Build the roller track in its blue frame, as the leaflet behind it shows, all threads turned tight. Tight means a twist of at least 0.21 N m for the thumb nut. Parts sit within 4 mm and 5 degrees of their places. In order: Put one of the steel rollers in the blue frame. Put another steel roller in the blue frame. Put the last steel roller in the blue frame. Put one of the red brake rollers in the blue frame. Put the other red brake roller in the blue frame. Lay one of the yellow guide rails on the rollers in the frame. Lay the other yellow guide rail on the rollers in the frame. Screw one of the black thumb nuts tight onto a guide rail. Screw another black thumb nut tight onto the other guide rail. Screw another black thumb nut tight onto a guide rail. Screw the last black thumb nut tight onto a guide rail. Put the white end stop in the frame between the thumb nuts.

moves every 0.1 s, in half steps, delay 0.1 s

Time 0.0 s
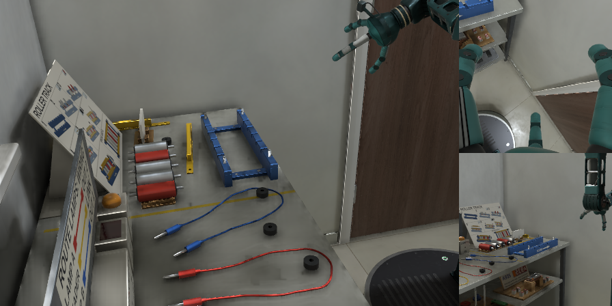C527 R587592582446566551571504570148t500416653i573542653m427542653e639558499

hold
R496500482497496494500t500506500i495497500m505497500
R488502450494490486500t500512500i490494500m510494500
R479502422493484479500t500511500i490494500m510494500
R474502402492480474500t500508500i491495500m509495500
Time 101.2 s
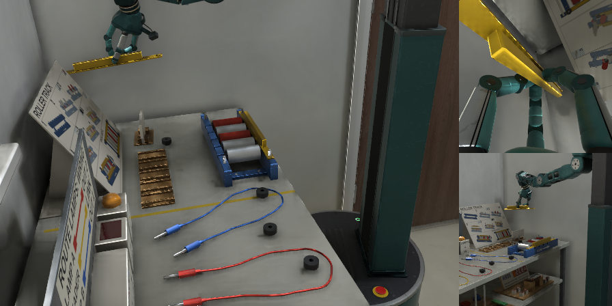C527 R407589593453588500433463436007t500491648i516510652m493504648e488539575

R500462500e500462500
R500462500e500464500
R501466501e501466501
R501462501e501462501
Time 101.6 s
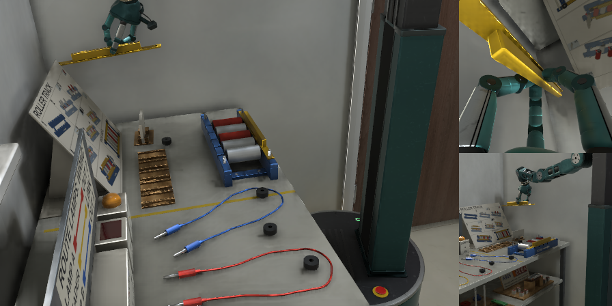C527 R407582593453588500433463436007t500491648i516510652m493504648e488531575

R500456500e500458500
R500458500e500462500
R500462500e500464500
R500466500e500466500
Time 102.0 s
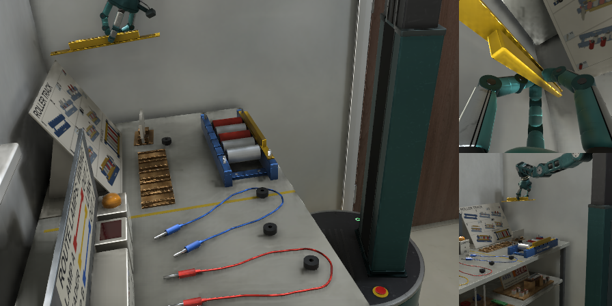C527 R407573593453588500433463436007t500491648i516510652m493504648e488523575

R500466500e500468500
R501466499e500468500
R501468499e503466500
R500472500e503464500
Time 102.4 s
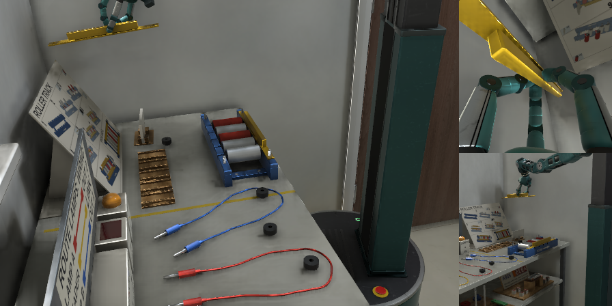C527 R407566593453588500433463436007t500491648i516510652m493504648e488515575

R500480500e501474501
R500488500e500486500
Re500496500
hold
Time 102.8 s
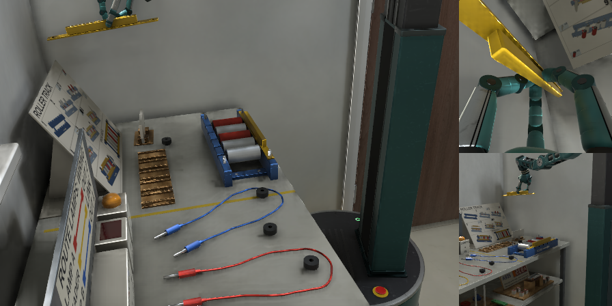C527 R407563593453588500433463436007t500491648i516510652m493504648e488509575

hold
hold
R523508503501496499500
R545522506501490496500
R564536508501484493500
